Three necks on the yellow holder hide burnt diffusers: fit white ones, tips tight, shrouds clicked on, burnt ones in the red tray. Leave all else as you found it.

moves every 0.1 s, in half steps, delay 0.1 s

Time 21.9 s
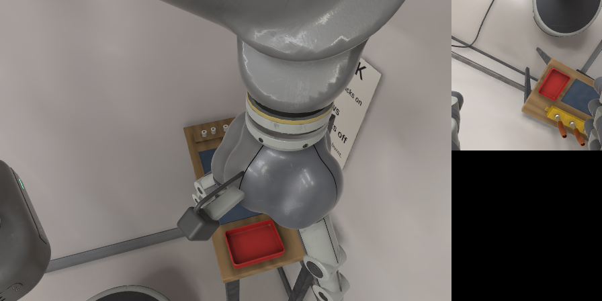C546 R509579291500600500435500576152t500408676i530590678m500590678r470590678e416478285

hold
Ri500503499r500503499
Ri500513494r500513494
Ri500520490r500520490
Ri500528482r500528482
Ri500522485r500522485
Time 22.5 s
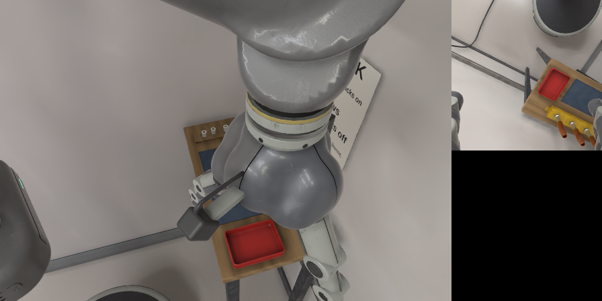C546 R509579291500600500435500576152t500408676i530605672m500590678r470605672e416478285

Ri500515489r500515489
Ri500508494r500508494
hold
Rt500501500m500499500
R501502503500508500500t500509500m500491500
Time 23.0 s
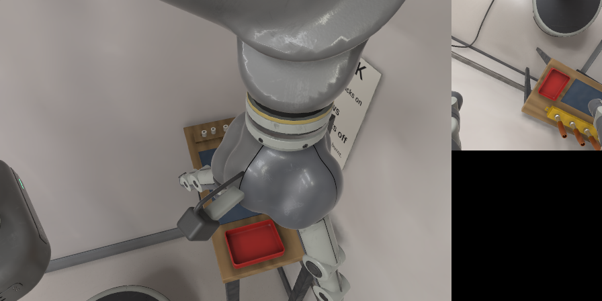C546 R509579291500600500435500576152t500407676i530624657m500590678r470624657e416478285

R500506509500522500500t500512500m500488500
R500512516500540500500t500511500m500489500
R501518523500558500500t500509499m500490499
R500522528500570500500t500508499m500489499
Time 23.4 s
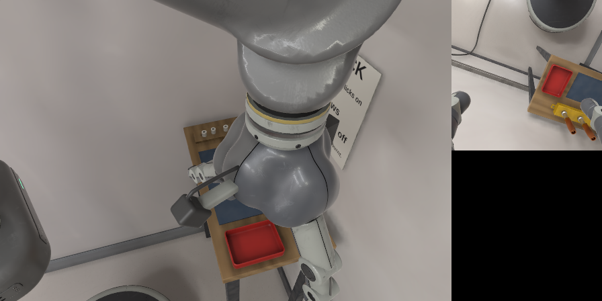C546 R509580293500600500450500586137t500418676i530624658m500579679r470624658e416478286

R499524530500576500500t500507500m500489500
R500526532500580500500t500507500m500488500
R500526532500584500500t500507500m500488500
R500526532501586498500t500507500m500488500
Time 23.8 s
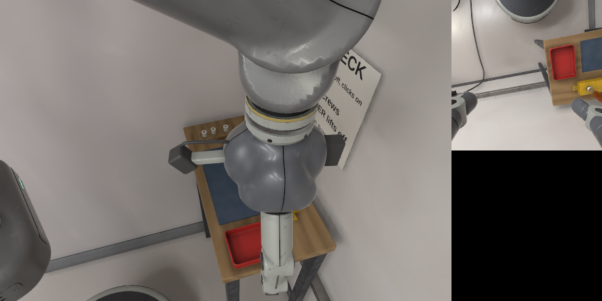C546 R509586300499600500505500600117t500426676i530624658m500566678r470624658e419478288

R500526532501586498500t500508500m500488500
R499526534500584500500t500508500m500488500
R499526534500584500500t500509500m500488500e516504504
R500526532500584500500t500510500m500488500e513504505
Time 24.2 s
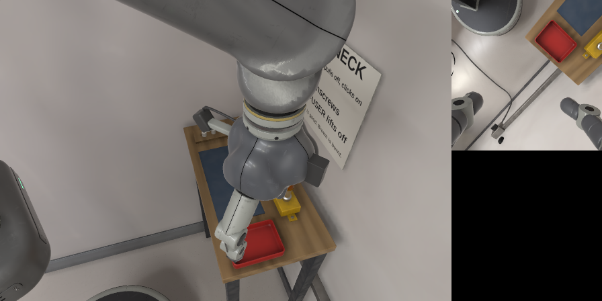C546 R509592307500600500566500575094t500434676i530624658m500551678r470624658e422479290

R500526532501584498500t500510500m500488500e515504511
R499526534501586498500t500510500m500488500e514504512
R500526532500586500500t500509500m500489500
R500526532500584500500t500511500m500495500
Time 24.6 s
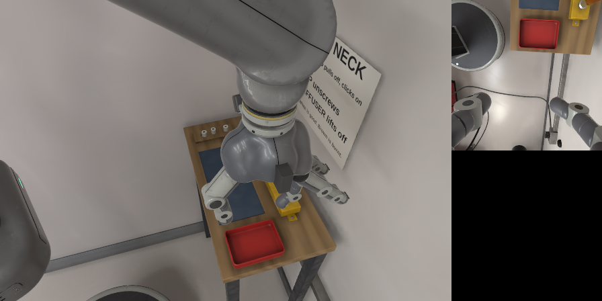C546 R509598314500600500598500519070t500444676i530624658m500538678r470624658e426480292

R501526535501584498500t500511500m500496500
R499526534501586498500t500512500
R498526531500586500500t500512500
R500526532500584500500t500508500
